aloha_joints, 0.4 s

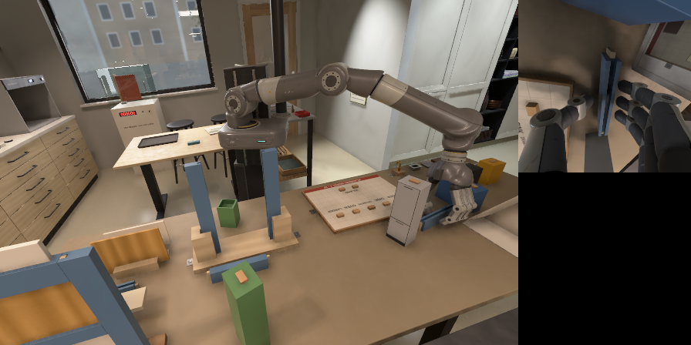R joints -72 73 -3 43 -35 76 21, 370 690 31, 24 -8 -97, 80 58 15, 39, tips 0 -32 176, 30 31 179, 0 30 178, -30 31 178. Torso joints 884. Base. Camera 1051 260 554, -86 -19 -47, -16 98 -9
[-1.261, 1.275, -0.050, 0.749, -0.608, 1.332, 0.365, 0.26, 0.000, -0.032, 0.176, 0.030, 0.031, 0.179, 0.000, 0.030, 0.178, -0.030, 0.031, 0.178, 0.884, 0.000, 0.000, 0.000]

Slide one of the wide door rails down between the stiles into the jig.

[-1.261, 1.273, -0.050, 0.753, -0.607, 1.327, 0.367, 0.20, 0.000, -0.028, 0.176, 0.030, 0.026, 0.178, 0.000, 0.027, 0.178, -0.030, 0.026, 0.178, 0.884, 0.000, 0.000, 0.000]
